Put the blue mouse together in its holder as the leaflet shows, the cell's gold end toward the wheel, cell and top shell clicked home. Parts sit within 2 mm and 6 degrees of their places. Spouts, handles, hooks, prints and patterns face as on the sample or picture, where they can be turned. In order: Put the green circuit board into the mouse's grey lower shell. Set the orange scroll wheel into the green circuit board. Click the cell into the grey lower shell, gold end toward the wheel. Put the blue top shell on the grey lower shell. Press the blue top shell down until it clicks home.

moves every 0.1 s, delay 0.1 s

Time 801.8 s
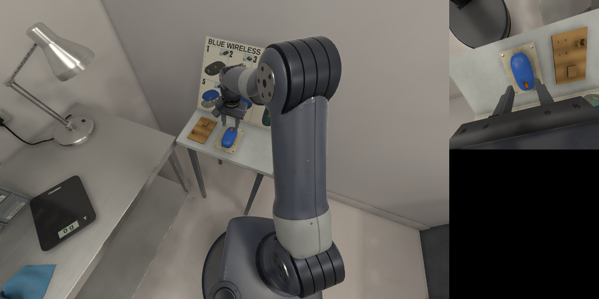C557 R506651376500600500407500537044e527543310

hold
hold
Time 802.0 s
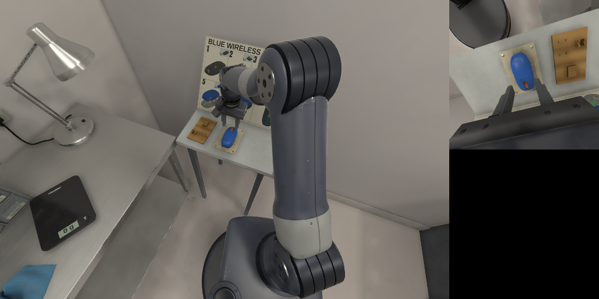C557 R506651376500600500407500537044e527543310

done
